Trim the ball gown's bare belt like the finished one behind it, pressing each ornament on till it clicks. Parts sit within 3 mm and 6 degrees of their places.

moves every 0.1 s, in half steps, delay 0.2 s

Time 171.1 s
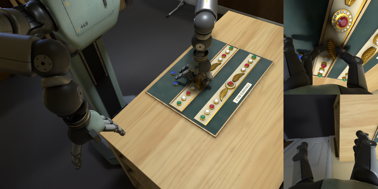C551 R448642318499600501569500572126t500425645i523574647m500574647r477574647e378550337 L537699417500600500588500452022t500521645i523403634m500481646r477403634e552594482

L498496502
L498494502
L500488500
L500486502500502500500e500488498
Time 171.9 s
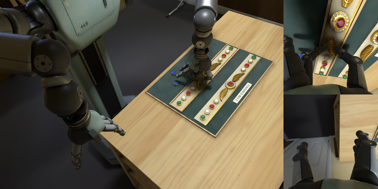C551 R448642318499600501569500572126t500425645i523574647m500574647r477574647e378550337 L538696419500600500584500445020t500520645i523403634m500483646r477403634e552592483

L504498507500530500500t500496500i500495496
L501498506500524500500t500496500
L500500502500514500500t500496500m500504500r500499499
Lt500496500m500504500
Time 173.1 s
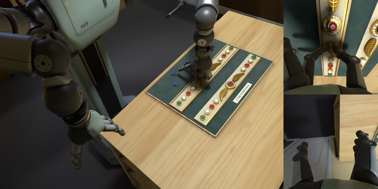C551 R448642318499600501569500572126t500425645i523574647m500574647r477574647e378550337 L539696420500600500573500431009t500515644i523398629m500488646r477399631e553591485

L491498494500470500500t500506500
L492498491500472498500i500497497r500497497
L494498493500480498500i500497497
L495500497500488500500i500497497
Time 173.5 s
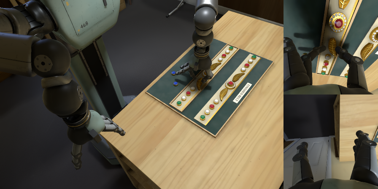C551 R448642318499600501569500572126t500425645i523574647m500574647r477574647e378550337 L538695418500600500586500449026t500522645i523401632m500479646r477400631e552592483

L496500501500494500500
Li500497498
L498498502
Li500496496
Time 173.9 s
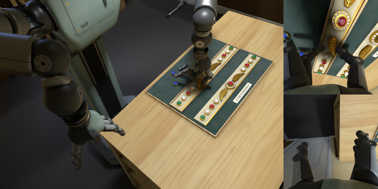C551 R448642318499600501569500572126t500425645i523574647m500574647r477574647e378550337 L537695417500600500589500454027t500523645i523401632m500478646r477400631e552592482

Li500498498
hold
hold
L502500500498506500500r500498498
L505504497498514500500t500495499i500501501m500507498r500499499
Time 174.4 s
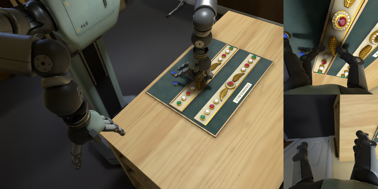C551 R448642318499600501569500572126t500425645i523574647m500574647r477574647e378550337 L537695417500600500589500454027t500523645i523397629m500478646r477400631e552592482

L504508497t500499500i500500501m500501500r500498498
L500510500t500496499i500501501m500506499r500498498
L500508500t500501500i500500499m500498501r500496496
L500506502t500501501
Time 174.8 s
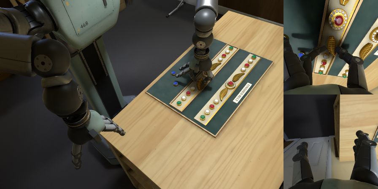C551 R448642318499600501569500572126t500425645i523574647m500574647r477574647e378550337 L538696416500600500586500448022t500521644i523397629m500482645r477400632e552593482

L498504502i500497497r500496496
L497502505i500498498
L495500505
L493500506
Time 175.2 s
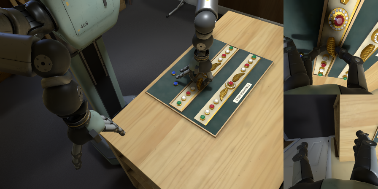C551 R448642318499600501569500572126t500425645i523574647m500574647r477574647e378550337 L538698416500600500586500448024t500521645i523401632m500480646r477401632e552594482

L493500506
L493500506i500497498
Lt500499499
L496498503i500496496
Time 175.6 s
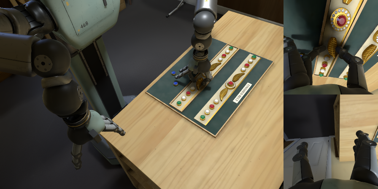C551 R448642318499600501569500572126t500425645i523574647m500574647r477574647e378550337 L537699417500600499586499448025t500523645i523402633m500480646r477401632e552594482

hold
L500500500
L502502500
Lt500499500
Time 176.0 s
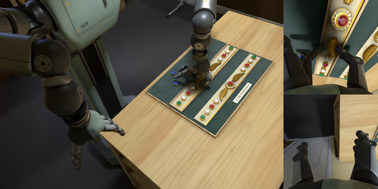C551 R448642318499600501569500572126t500425645i523574647m500574647r477574647e378550337 L536698417500600499586499448025t500522645i523398630m500480646r477401632e552594482

hold
hold
Lt500499500
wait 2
L500500502500504500500t500501500m500503500r500497497
L500500502500508500500m500504500
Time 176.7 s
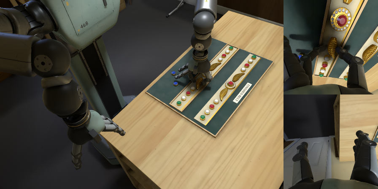C551 R448642318499600501569500572126t500425645i523574647m500574647r477574647e378550337 L537699417500600500586500448024t500522645i523398629m500480646r477401632e552594482

L500500500500510500500m500504500
L500498500500508500500m500504500
L500498500500508500500m500504500
L500498500500506500500m500504500
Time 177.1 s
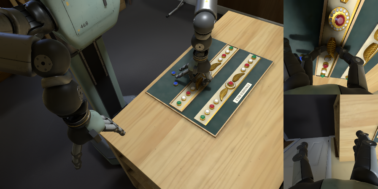C551 R448642318499600501569500572126t500425645i523574647m500574647r477574647e378550337 L537699417500600500582500443021t500523645i523398629m500484646r477401633e552594482

L500498500500504500500m500505500
Lm500505500
Lt500498500i500501501m500503499r500497497
Li500503503r500498498
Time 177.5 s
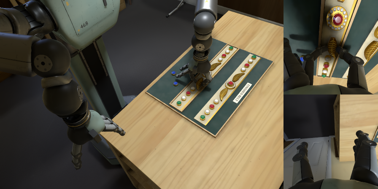C551 R448642318499600501569500572126t500425645i523574647m500574647r477574647e378550337 L537699417500600500580500440018t500523645i523398629m500487647r477401633e552594481

Lt500497499i500504503m500503498r500499499
Li500505504r500499499
Li500505504
hold
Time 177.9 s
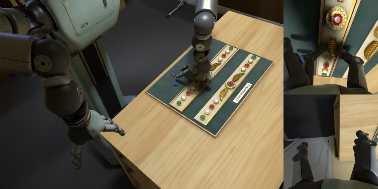C551 R448642318499600501569500572126t500425645i523574647m500574647r477574647e378550337 L537699417500600500580500440017t500522645i523402632m500487646r477403634e552594481

hold
L498498502
hold
L498496502
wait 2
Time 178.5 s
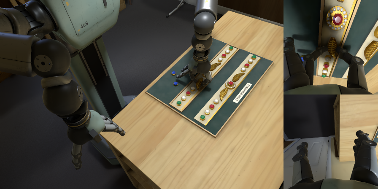C551 R448642318499600501569500572126t500425645i523574647m500574647r477574647e378550337 L537699417500600500580500440017t500522644i523405635m500487646r477404635e552594481

L500498502
L500496502
L501496504500502500500
L499496506500504500500
L500498510500506500500
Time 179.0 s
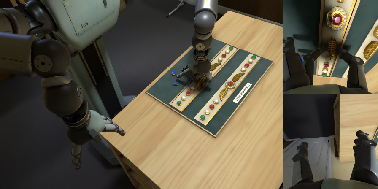C551 R448642318499600501569500572126t500425645i523574647m500574647r477574647e378550337 L537698417500600500580500440017t500522644i523405635m500487646r477404635e552594482

L502498510500508500500
L502498510500508500500e500490502
L502498508e500490500
L499498506500504500500e500498500
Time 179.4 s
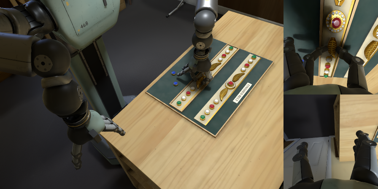C551 R448642318499600501569500572126t500425645i523574647m500574647r477574647e378550337 L538698419500600500577500436017t500522644i523405635m500487646r477404635e552593483

hold
hold
hold
L501500504500504500500
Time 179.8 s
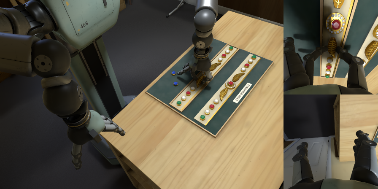C551 R448642318499600501569500572126t500425645i523574647m500574647r477574647e378550337 L538698419500600500575500434017t500522644i523405635m500487646r477404635e552592483

L501502506500506500500
L499502504
L498502502
L498502502
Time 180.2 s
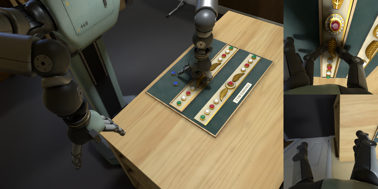C551 R448642318499600501569500572126t500425645i523574647m500574647r477574647e378550337 L538699420500600500574500432017t500522644i523405635m500487646r477404635e553592484

L498502502
hold
hold
hold
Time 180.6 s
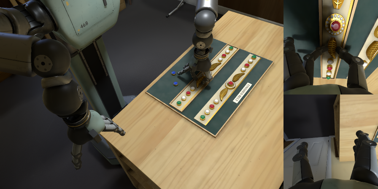C551 R448642318499600501569500572126t500425645i523574647m500574647r477574647e378550337 L538699420500600500574500432017t500522644i523405635m500487646r477404635e553593484

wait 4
L500498500
Lt500498500m500502499r500498498
Lt500499500m500501500r500499499
Lt500501500m500499500r500499500
L498500502
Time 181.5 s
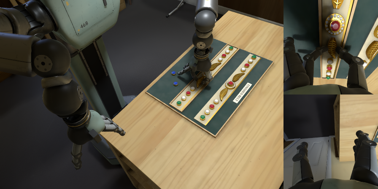C551 R448642318499600501569500572126t500425645i523574647m500574647r477574647e378550337 L538699420500600500574500432018t500522645i523405635m500487646r477406636e553593484

Lt500502500m500499500
Lm500499500r500499500
Lt500503500m500497500r500502502
Lt500504500m500496500r500501501
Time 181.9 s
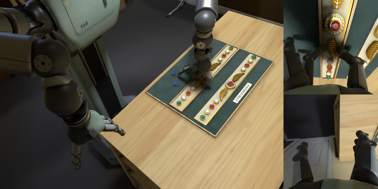C551 R448642318499600501569500572126t500425645i523574647m500574647r477574647e378550337 L538699420500600500574500432020t500523644i523405635m500486646r477404635e553593484

Lr500501500
Lt500503500m500497500r500499499
hold
L500498500t500502500
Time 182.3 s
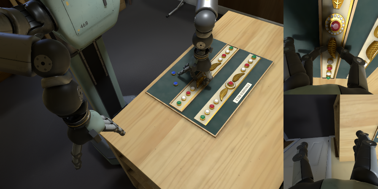C551 R448642318499600501569500572126t500425645i523574647m500574647r477574647e378550337 L538699420500600500574500432025t500526644i523405635m500483646r477407637e553593484

L502496500
L502492500t500501501i500493494m500496501r500490492
L500488500t500497501
L498484500t500499500i500496497m500501499r500492493
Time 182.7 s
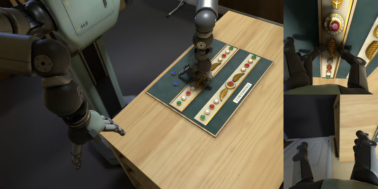C551 R448642318499600501569500572126t500425645i523574647m500574647r477574647e378550337 L539699419500600500574500432028t500527644i523404634m500481646r477406637e553592484

L498482502i500501501r500498498
L498486502t500497500i500498499m500499500r500498498
hold
hold
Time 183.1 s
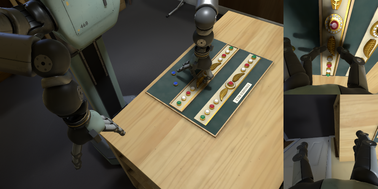C551 R448642318499600501569500572126t500425645i523574647m500574647r477574647e378550337 L539696419500600500574500432027t500526645i523400631m500481646r477399631e553591484

L500500502
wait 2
L498500502t500498500m500502500
L498502500t500495500m500505500
hold
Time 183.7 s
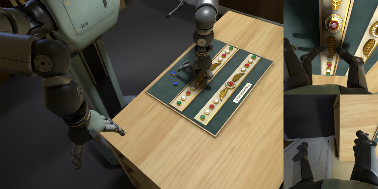C551 R448642318499600501569500572126t500425645i523574647m500574647r477574647e378550337 L539696419500600500574500432026t500523645i523397629m500479647r477398629e553591484

L496500501t500495500m500505500
Lt500495500m500505500
Lt500495500m500505500
Lt500495500m500505500
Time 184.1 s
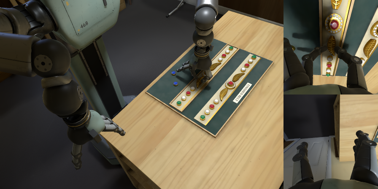C551 R448642318499600501569500572126t500425645i523574647m500574647r477574647e378550337 L538696419500600500574500432015t500517645i523397629m500485647r477398629e553591484

Lt500499500m500501500
L498500500t500491497i500502502m500513495r500502502
L498502500t500499500i500500499m500501500r500499500
L500510502t500496499i500501500m500506498r500501500
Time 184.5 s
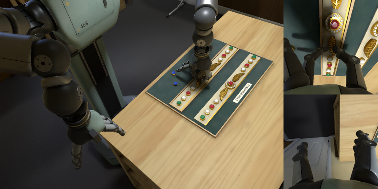C551 R448642318499600501569500572126t500425645i523574647m500574647r477574647e378550337 L538696419500600500574500432005t500513645i523397629m500490646r477398629e553591484

L500518502t500489496i500503502m500515493r500502502
L499528504t500501500i500498498m500501500r500499499
L495536505t500503502i500498498m500495502r500496496
L495538507t500505503i500494495r500497497
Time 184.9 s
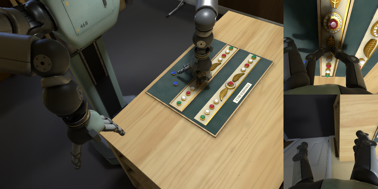C551 R448641318499600501569500572126t500425645i523574647m500574647r477574647e378550337 L539697419501600499574499432000t500508642i523403634m500495644r477400632e553592484

Lt500505505m500495504r500497497
Lt500506505i500496496m500494504r500498498
Lt500507506i500497497m500494505
L493534508t500514506m500489505
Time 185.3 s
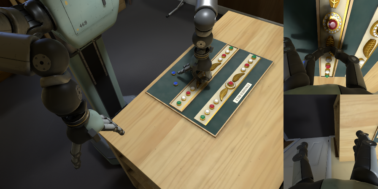C551 R447642318499600501569500572126t500425645i523574647m500574647r477574647e379550337 L539698418501600499574498432000t500507642i523399630m500493644r477400632e553593484

L494524509t500520506m500483505
L494510509t500526506m500477505
L493496508t500532505m500471505
L495484505t500531503m500467503
